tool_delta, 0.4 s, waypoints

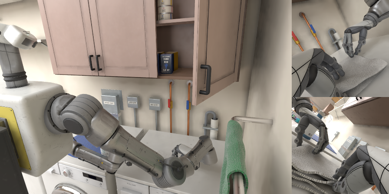R 134 715 924, -40 83 39, -59 -56 58, 3, tips 16 38 136, 26 57 136, 6 57 137, -11 52 132. L -13 723 897, 44 89 11, -69 42 -59, 40, tips 14 -23 135, 25 -79 136, 7 -79 135, -11 -80 131. Camera 754, -2 32 95, 100 5 0

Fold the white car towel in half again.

R487495498500500500497t502519494i498491497m500494497r500499500 L500500501500500500502t500503501i499500500m499500500r500501500
